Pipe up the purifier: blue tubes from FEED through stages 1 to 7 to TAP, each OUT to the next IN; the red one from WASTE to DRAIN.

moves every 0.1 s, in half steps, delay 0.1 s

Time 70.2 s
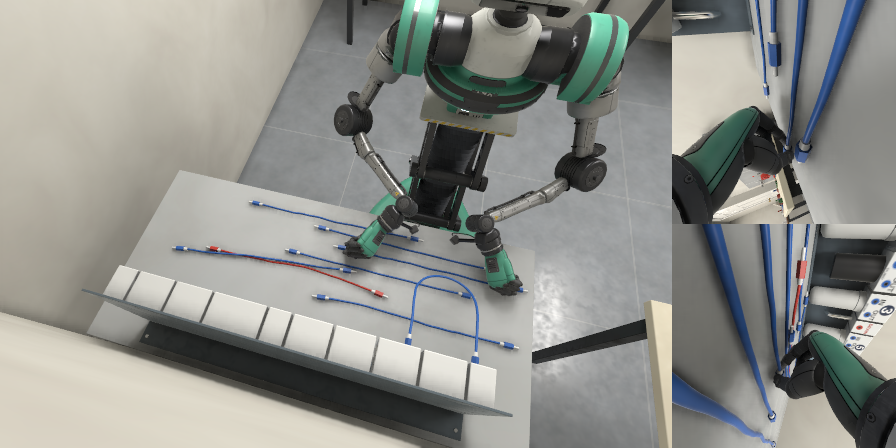C562 R503754361421558517480502402001t516536624i516561627m506544567r490540559l479539554e508715451 L623754330578559479527498596001t515463624i515438626m506456569r490460560l479460554e667714402

R499500504t502525489i505469486m500500497 L503498503t503476489i506529487m500500497r500499497l500499498
R499488504t503526488i506469485m500500497l500501498 L503488503t503474489i506531487m500500497l500499498
R501474502502498499500t503527488m500501498r500501499 L501474502502502499500m500500497
R501460502500494500500t501520492i504478491m500501498l500501499e482490501 L498460501500506500500t500480493i504521492m500500497r500499499l500499499
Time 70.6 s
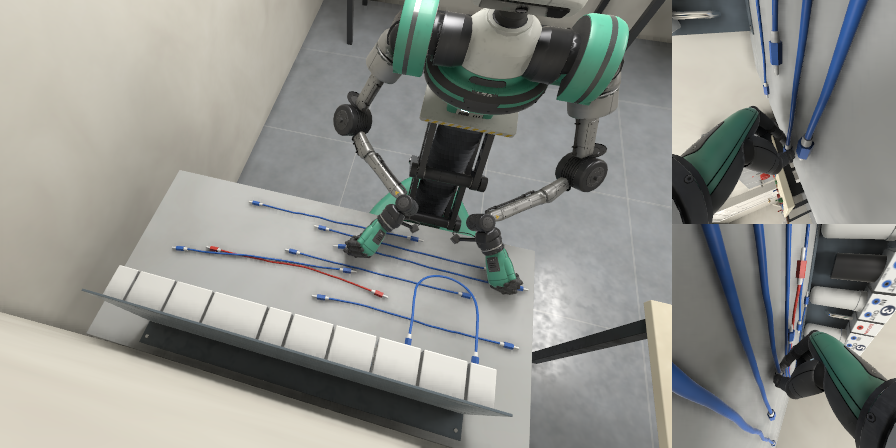C562 R503753361421559518480503402000t516536624i516557626m506544564r490541557l478541552e507715451 L623752331578559480527497596000t517464624i516441626m506456565r490459557l478459552e667713402

R502450501499490498500t500513496i502487496m500501498r499501499l500501499e474486505 L495450503501512502500t498487496i502513496m500499498r499499499l500499499
R504444501499484498500t500514495r499501499 L493444504501518502500
R509440502499478498500 L491442506502522501500t499486495r500499499
R511440503501472498500i502486495r500502499 L489440507502528501500
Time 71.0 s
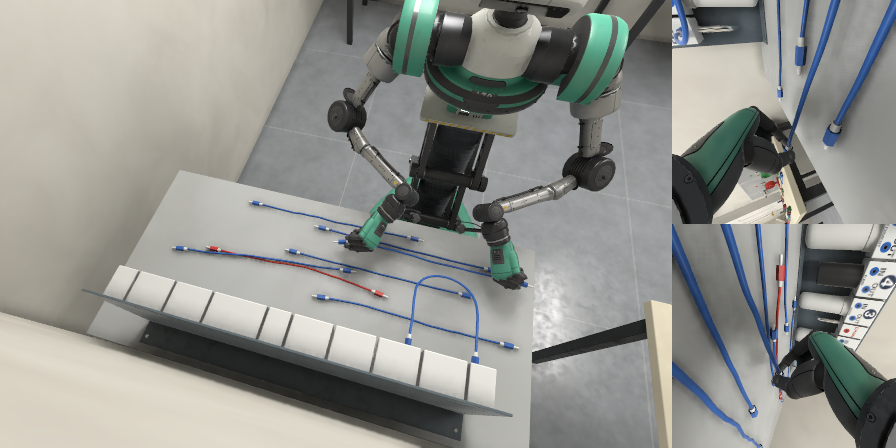C562 R504742361420560509491503400001t516536624i516558626m506545562r490542556l478542551e501712453 L622741331575560471538496592002t516465625i515440626m507455563r490458556l478458551e673711401

R511442503501468498500 L487444507501532504500
R511446501499466496500 L486448508501536504500
R513450503499464496500 L486452508501538504500
R513450501499462496500 L486450508501538504500
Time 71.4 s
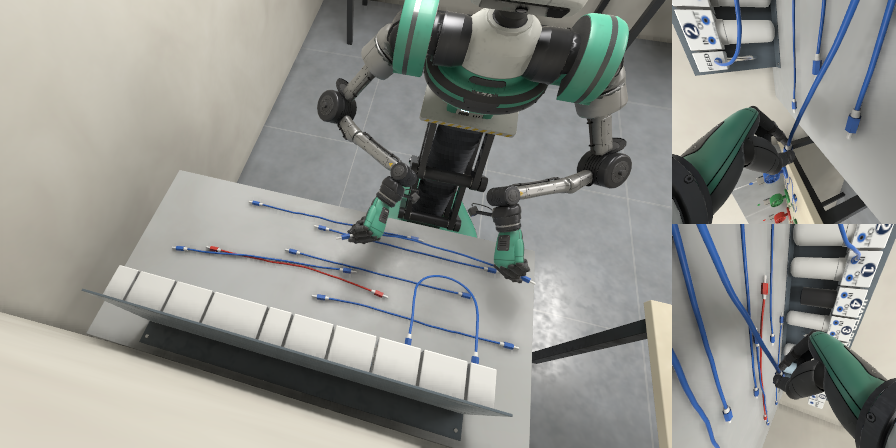C562 R507731361422562490515503401001t516535624i516558626m506545562r490543556l478542551e493706459 L618730332564562454560497580002t516464624i515440626m507455563r490458556l478458551e681707401

R515450500501462496500 L485450506503538503500t500485494i503515494r499499500e547464492
R514450496501464496500t501515495i503485495 L482452503503538503500e544460488
R513452488501464496500 L478452495503538503500
R515454479499462496500t501518493i503482493 L473454491503538505500i502515495
